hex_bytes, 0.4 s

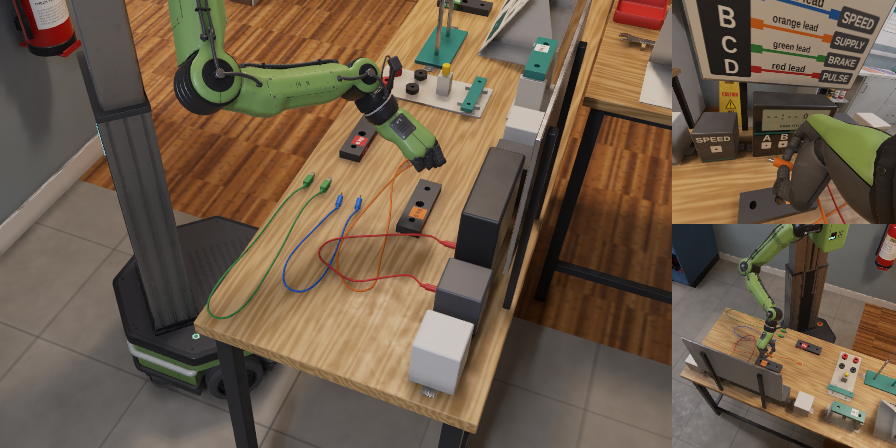R 177 915 1083, 33 92 23, 62 -3 -78, 1, tips 18 35 105, 19 57 108, 7 45 65, -10 42 57. Base. Camera 1042, 0 71 71, 100 0 0

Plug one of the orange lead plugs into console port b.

80284A7D07D981983AFFF800800800800800800800800800800800800800800800
